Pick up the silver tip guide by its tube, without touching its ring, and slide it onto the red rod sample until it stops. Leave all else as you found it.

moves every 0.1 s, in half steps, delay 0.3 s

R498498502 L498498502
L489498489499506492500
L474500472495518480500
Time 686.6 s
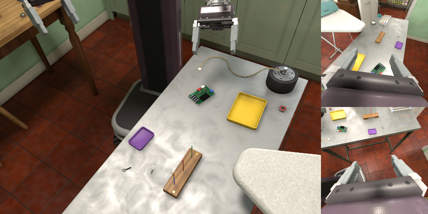C551 R420606413540575447436481425094e404498466 L529624397485546413404516525094e564535436

L461504453494530466500
L452508442493540453500
L448512440492546445500
R498500502 L448514442490550443500
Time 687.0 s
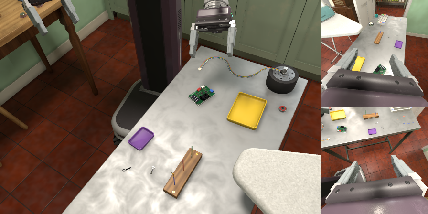C551 R420606413540575447437481425094e404498466 L525624393482546413409526532094e561534431

L452514444490550443500
L454514447490550443500
L454514449490550443500
L453514451490550443500
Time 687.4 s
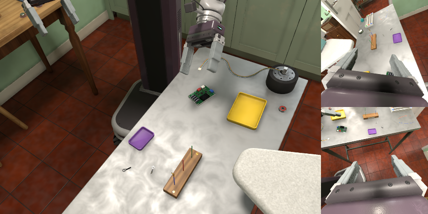C551 R420606412540575447436481425094e404498466 L515627380472550418441559556094e545532414

L453516451490548443500
L453516453490548443460
L453516455492550443460
L455516455492550443460
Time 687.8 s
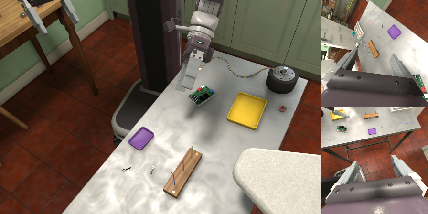C551 R420606413540575447436481425094e404498466 L505630368466557425493578562094e530529405

L453518455490548443470
L451520456490548443500
L451520456490548443500
L451522456490548443500
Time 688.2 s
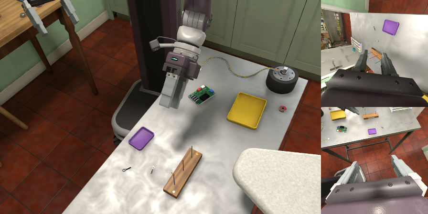C551 R420606412540575447436481425094e404498466 L494635357466567434547573549026e515527400

L449524458490550443500
L449526458492550443500
L449528458492548443500
L449530456490546443500
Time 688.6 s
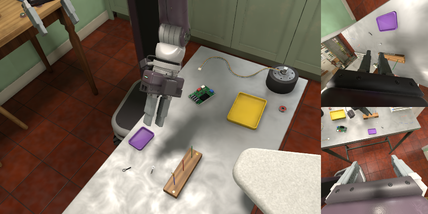C551 R420606413540575447436481425094e404498466 L484640347473575439586547520024e502529398

L453528461491538455500
L462522469494524472500
L477514482497512486500
hold
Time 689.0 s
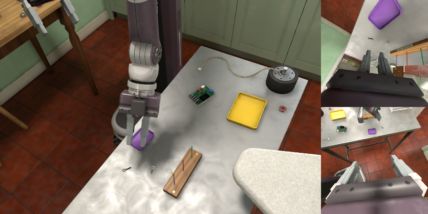C551 R420606413540575447436481425094e404498466 L472647337484580442598509485024e489535396

hold
L502498502
L502498500500500500490
L512504495
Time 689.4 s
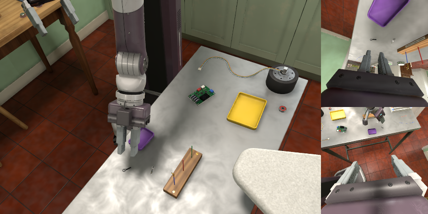C551 R420606413540575447437481425094e404498466 L468649334486580442597500476024e483540396

L533514486500498500500
L550528477
L558538472498496500500
L552540478498496500500
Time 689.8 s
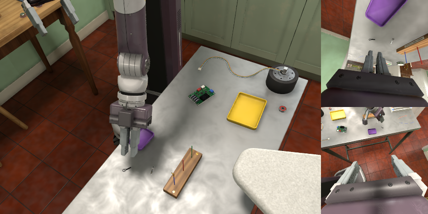C551 R420606413540575447437481425094e404498466 L470650333486580442597500476014e484540395

L535532484
L521518493
L508504499
hold
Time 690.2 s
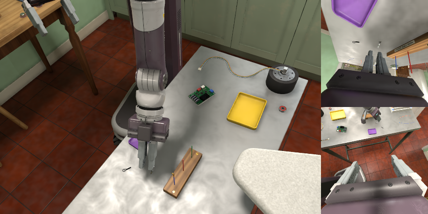C551 R420606412540575447437481425094e404498466 L480658328488580441598500479014e491548392

L500498502
hold
hold
hold
L500496502
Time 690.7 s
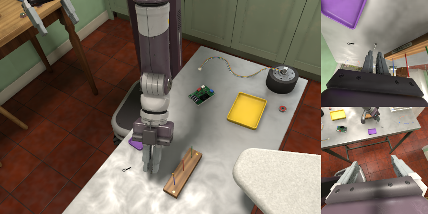C551 R420606413540575447437481425094e404498466 L482660327488580441598499479014e493551391

hold
L500496504
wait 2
L498504498
L496512494500498500500
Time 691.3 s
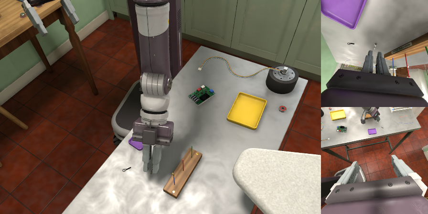C551 R420606413540575447437481425094e404498466 L482660327488580441598499479014e493551391

L496518496
L498518500
L500514502
L500506500
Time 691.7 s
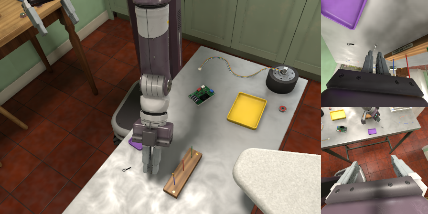C551 R420606413540575447437481425094e404498466 L482661326488580441598499479014e493553391

hold
hold
hold
L500500502500500500492
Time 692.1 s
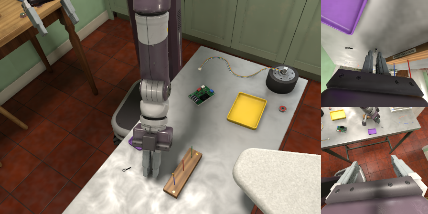C551 R420606413540575447437481425094e404498466 L482665326488580441598499480014e492556390

hold
hold
hold
hold
hold
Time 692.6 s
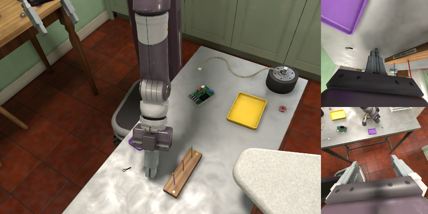C551 R420606413540575447436481425094e404498466 L481665326488580441598499480003e492556390

L500478502
L502456502500496502500
L508436501493476518500
L514430503487452535500
L516438503485440545500
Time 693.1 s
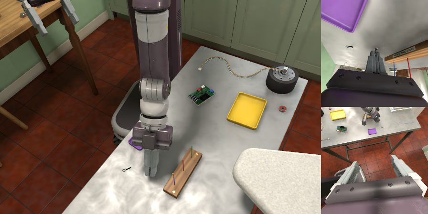C551 R420606412540575447437481425094e404498466 L482662326488580441598500480003e492555390

L518452503482438549500
L518464503480436551500
L518470503480436553500
L518476505478438555500
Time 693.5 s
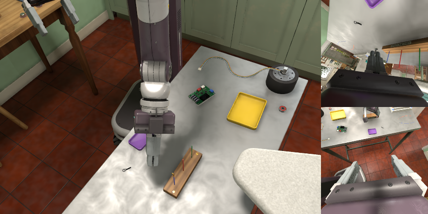C551 R420606413540575447437481425094e404498466 L484649326491572431596525513003e493544393

L518482507478440555500
L516484507476442554500
L516486507476442556500
L513492509476444556500
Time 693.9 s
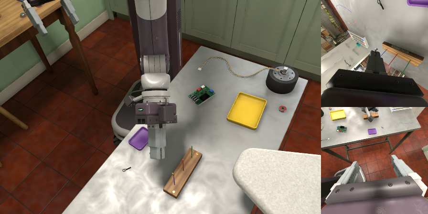C551 R420606413540575447437481425094e404498466 L488644327499559419565562544003e492543395

L511494509474446556500
L509496509472446556500
L509498509472446556500
L508500507470448558500
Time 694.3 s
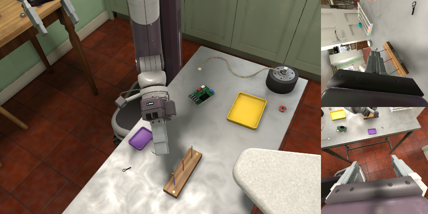C551 R420606413540575447437481425094e404498466 L491642328512547413512586549003e488547396

L508500505468448558500
L506502504468448556500
L504504504468448556500
L504504504466448556500
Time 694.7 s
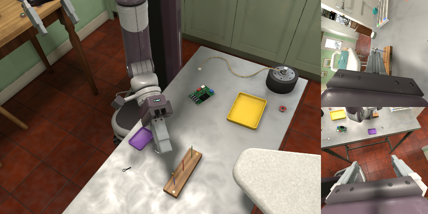C551 R420606413540575447436481425094e404498466 L493642329528538412459588524003e482553397

L504502502464448554500
L504504502462448553500
L502506500462450553500
L502508498460450551500
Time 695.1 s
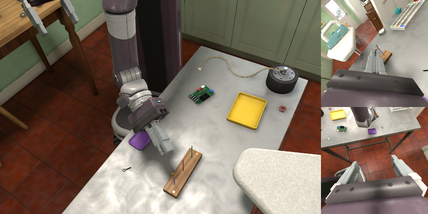C551 R420606413540575447436481425094e404498466 L494643330546533418424563483003e476558399

L502508498463450547500
L504510500471460538500
L504510502480472525500
L502504502489486511500
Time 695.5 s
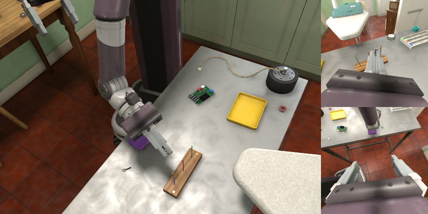C551 R420606413540575447436481425094e404498466 L495645329563533429422521441003e472564400

hold
hold
hold
L514500499e507494490
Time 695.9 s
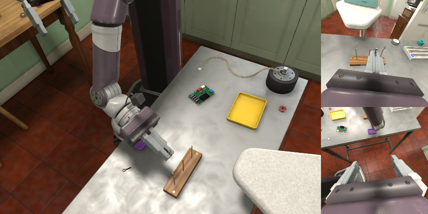C551 R420606413540575447437481425094e404498466 L495647329569535437432500426003e471568400

L526502496
L532504496502500502500
L530504496
L522504500
L512504501
